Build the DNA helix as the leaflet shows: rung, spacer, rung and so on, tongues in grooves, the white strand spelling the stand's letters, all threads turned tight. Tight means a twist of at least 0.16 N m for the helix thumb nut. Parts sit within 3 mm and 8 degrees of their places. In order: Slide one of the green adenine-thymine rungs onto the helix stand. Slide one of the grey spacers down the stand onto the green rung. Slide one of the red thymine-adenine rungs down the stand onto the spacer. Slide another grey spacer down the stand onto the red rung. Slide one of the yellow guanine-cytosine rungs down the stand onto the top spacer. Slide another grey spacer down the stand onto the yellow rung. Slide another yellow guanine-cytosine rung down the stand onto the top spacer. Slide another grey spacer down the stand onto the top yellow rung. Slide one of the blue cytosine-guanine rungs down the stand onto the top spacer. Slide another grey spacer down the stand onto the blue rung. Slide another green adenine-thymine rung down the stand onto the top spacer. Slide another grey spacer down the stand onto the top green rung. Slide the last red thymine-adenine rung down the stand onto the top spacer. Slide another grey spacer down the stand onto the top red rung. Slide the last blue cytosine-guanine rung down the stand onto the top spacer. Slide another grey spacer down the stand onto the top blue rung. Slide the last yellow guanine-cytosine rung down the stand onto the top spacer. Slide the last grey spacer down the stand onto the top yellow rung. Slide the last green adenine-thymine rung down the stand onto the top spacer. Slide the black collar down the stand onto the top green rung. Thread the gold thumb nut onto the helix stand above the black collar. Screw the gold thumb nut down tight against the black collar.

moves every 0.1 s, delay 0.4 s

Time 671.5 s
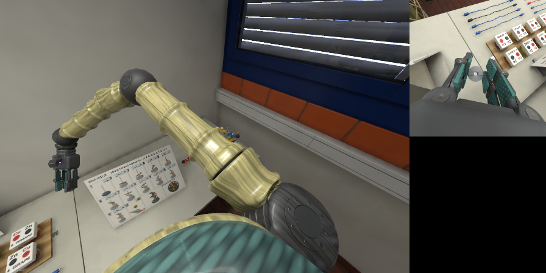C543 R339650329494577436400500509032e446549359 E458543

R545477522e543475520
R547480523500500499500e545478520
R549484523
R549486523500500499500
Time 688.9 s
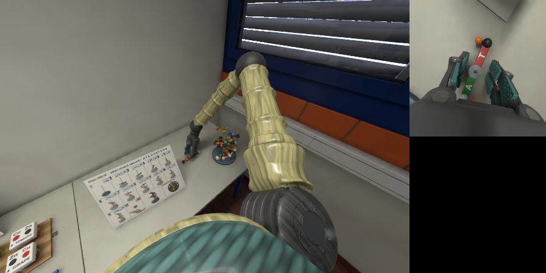C543 R473701413478594474424500565046e543546396 E458543

hold
hold
hold
R500500500
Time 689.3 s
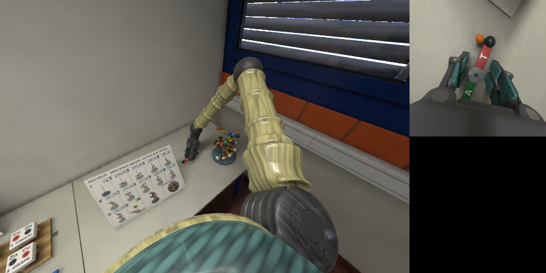C543 R473705413478594474424500565046e543549397 E458543

R500500500500500500460
R500500500500500500460
R499499499500500500460
R499499499500500500490
R500499499500500500490
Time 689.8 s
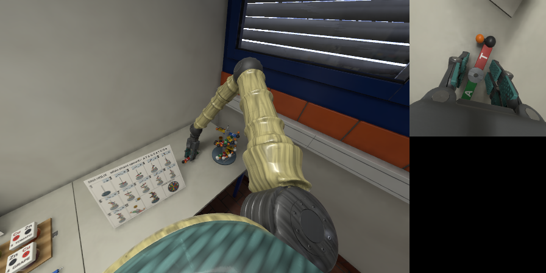C543 R473705413478594474424500565046e543550397 E458543

R500500500500500500490
hold
hold
hold
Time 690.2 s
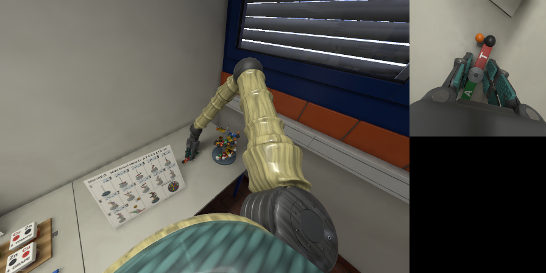C543 R473705413478594474424500565033e543549397 E458543

hold
R500493499
R500486499
R500477499500498500500
R500470499500495500500
R500465498500489499500
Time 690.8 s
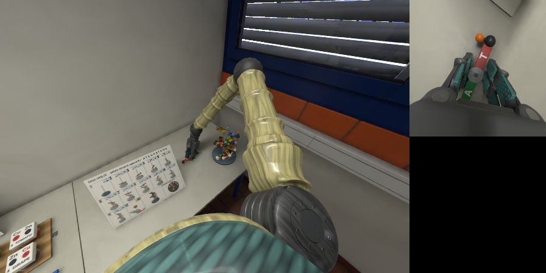C543 R473704413478594474424500565033e544549397 E458543

R502466497500484499500e508482494
R503467497500481499500
R505468496500481500500
R505468494500481500500
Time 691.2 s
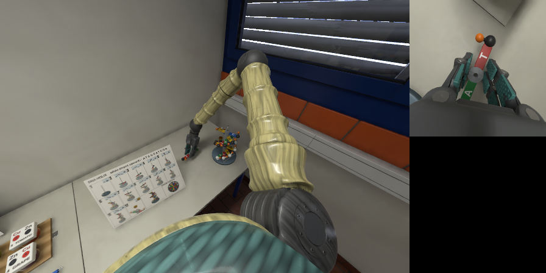C543 R473694413479594473421500561033e546543395 E458543

R506468493499480499500
R508468493499480499500e509485493
R509469492500481499500e512485492
R511470491500481499500
